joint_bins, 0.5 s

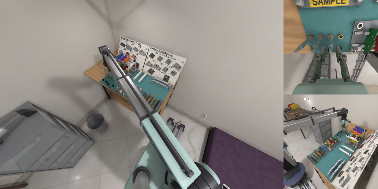R joints -65 92 273 265 0 -92 65, 473 904 150, 0 0 -100, 0 -100 0, 30. Torso joints 647. Base. Camera 15 210 826, 47 32 -82, 56 -83 0

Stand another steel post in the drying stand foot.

128 120 128 128 128 136 128 79 128 128 128 128
